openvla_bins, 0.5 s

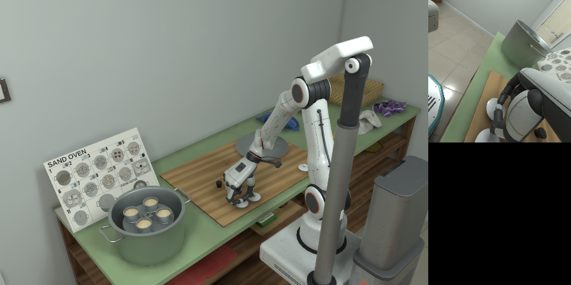R 109 254 1684, 2 86 52, -86 28 -43, 3, tips 24 45 154, 26 78 156, 9 61 94, -14 58 84, -30 58 76. Base. Camera 1110, -2 -86 -51

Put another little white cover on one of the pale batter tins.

84 89 70 128 128 128 1 128 128 128 127 127 128 128 130 126 128 129 126 128 129 126 128 128 128
